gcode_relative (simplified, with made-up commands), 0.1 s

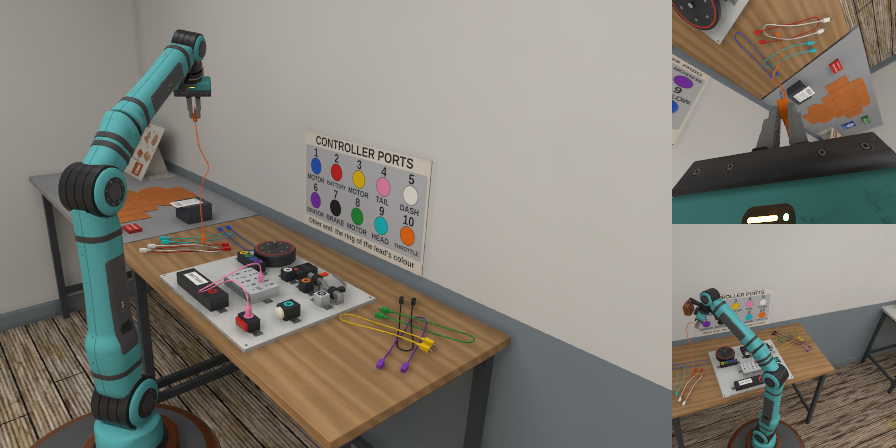R 510 252 492, 24 31 -92, -79 61 0, 12. Base. Camera -463 -1189 725, 72 61 -33, 66 -75 3

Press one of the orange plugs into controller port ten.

G91 G1 X-2.7 Y1.7 Z3.7 A1.0 B-0.8 C0.9 S0.0
